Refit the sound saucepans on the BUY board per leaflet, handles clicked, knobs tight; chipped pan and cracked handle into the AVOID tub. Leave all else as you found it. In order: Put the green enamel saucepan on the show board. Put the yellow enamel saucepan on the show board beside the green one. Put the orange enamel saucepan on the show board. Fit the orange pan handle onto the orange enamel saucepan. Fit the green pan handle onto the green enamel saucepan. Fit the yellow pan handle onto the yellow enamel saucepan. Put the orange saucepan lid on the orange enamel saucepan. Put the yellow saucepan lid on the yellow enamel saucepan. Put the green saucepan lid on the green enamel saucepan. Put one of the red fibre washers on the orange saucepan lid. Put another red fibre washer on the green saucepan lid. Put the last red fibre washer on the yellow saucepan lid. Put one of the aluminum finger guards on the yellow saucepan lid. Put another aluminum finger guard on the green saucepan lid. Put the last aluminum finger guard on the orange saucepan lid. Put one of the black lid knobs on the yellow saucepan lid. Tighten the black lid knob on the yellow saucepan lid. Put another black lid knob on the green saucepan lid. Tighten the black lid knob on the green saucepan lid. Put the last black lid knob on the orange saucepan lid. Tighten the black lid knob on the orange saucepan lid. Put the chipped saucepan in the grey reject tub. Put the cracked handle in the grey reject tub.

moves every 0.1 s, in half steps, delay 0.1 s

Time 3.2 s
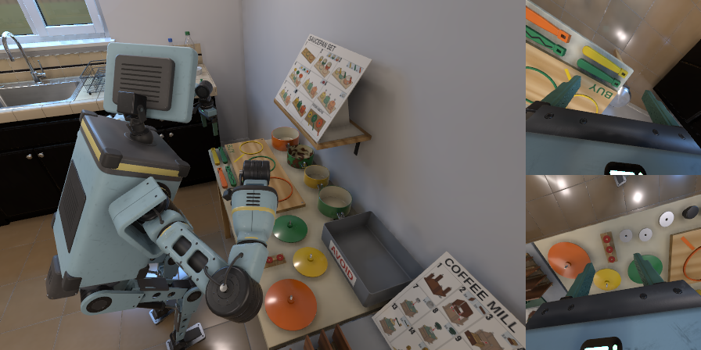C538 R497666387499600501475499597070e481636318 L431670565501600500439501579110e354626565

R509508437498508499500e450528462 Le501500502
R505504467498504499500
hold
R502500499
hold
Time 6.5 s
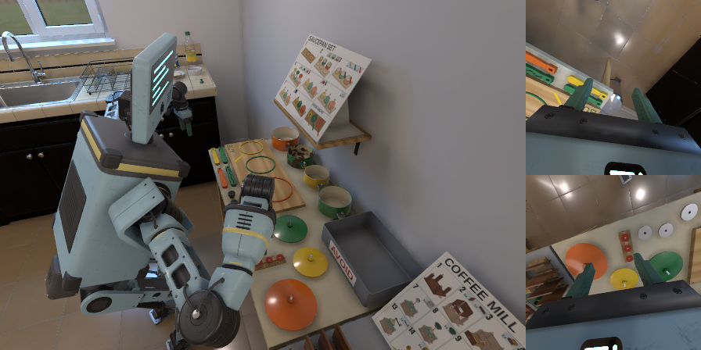C538 R498667381500600500477500597070e474639313 L396668557501600500439501579070e320632560

L385494470
L393496472500500504500
L417496479
L445496487498500502500
L472498492
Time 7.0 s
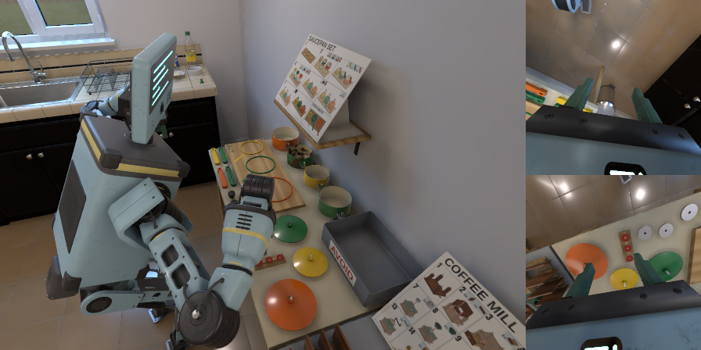C538 R498667381500600500477500597070e474639313 L371667550500600500439500579070e298638547

L490500497
hold
hold
B501500499
B505496491
B512488477
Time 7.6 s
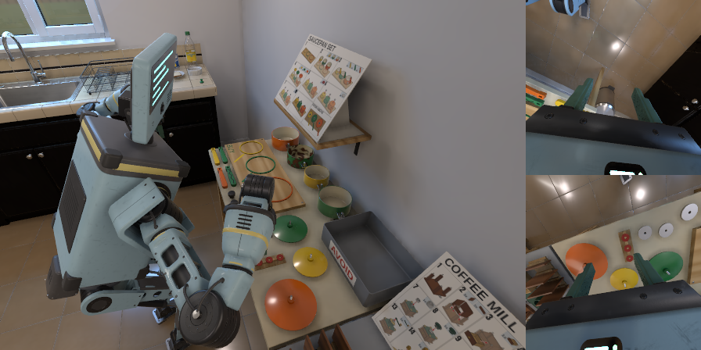C538 R498666380500600500478500598070e474639312 L372667550500600500440500580070e300638547

B521480462
B528473450
B532469442
B533467439
B532469441
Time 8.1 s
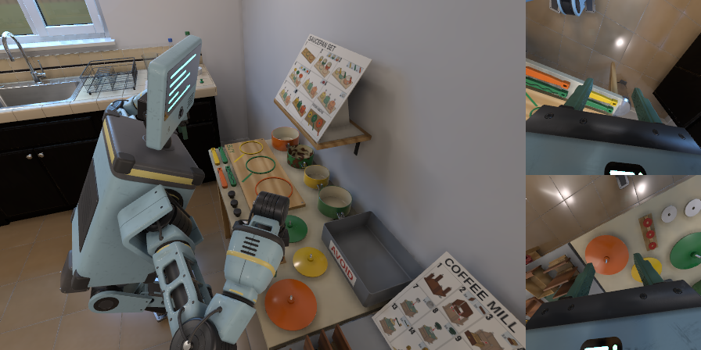C538 R508667357500600500495500600070e472639291 L412667546500600500454500589070e346638555

B528473448
B522479459
B514486473
L496500501
hold
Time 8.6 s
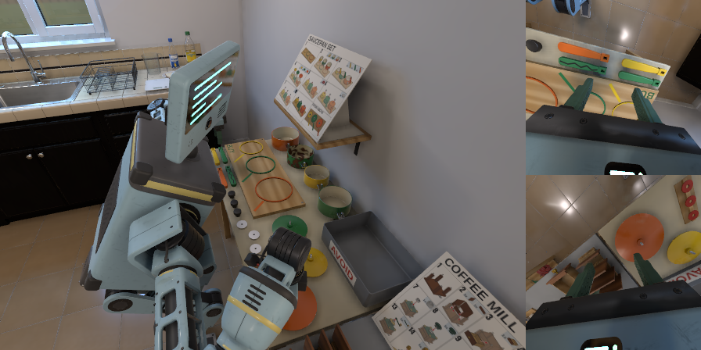C538 R514667333500600500511500599070e469640277 L449667535499600500469500595070e379638556

hold
hold
hold
hold
hold
